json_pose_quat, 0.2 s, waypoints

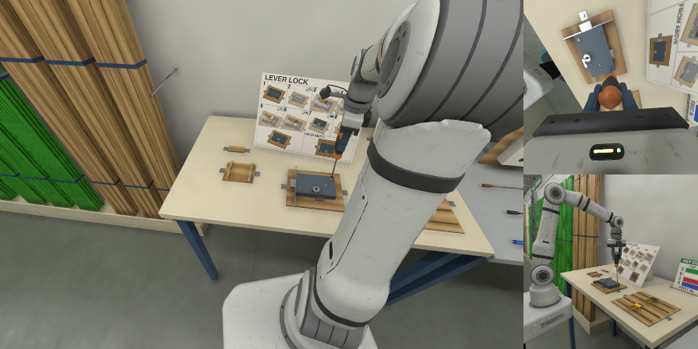R 460 -190 1082, 0 0 -100, 87 -49 0, 33. Base. Camera 1 137 1506, 66 -11 -75, -16 -99 0
{"arm": {"position": [0.460, -0.190, 1.082], "rotation": [0.001, -0.865, -0.502, 0.001], "gripper": 0.033}, "base": [0.000, 0.000, 0.000]}

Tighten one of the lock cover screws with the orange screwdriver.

{"arm": {"position": [0.461, -0.189, 1.080], "rotation": [-0.005, -0.926, -0.377, 0.000], "gripper": 0.023}}
